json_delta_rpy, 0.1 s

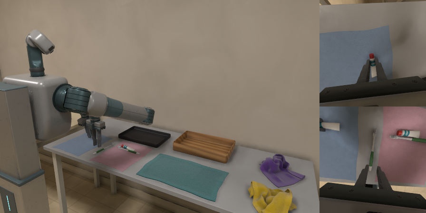R 379 -33 865, 0 0 -100, -9 -100 0, 31. L 526 172 831, 20 0 -98, 98 -2 20, 19. Base. Camera -642 -1046 1532, 85 45 -28, 47 -88 1

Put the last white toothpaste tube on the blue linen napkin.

{"right": {"position": {"x": -0.7, "y": 0.7, "z": -1.1}, "rotation": {"roll": -0.1, "pitch": 0.0, "yaw": 0.4}}, "left": {"position": {"x": 0.0, "y": 0.6, "z": -1.8}, "grip": 0.13}}
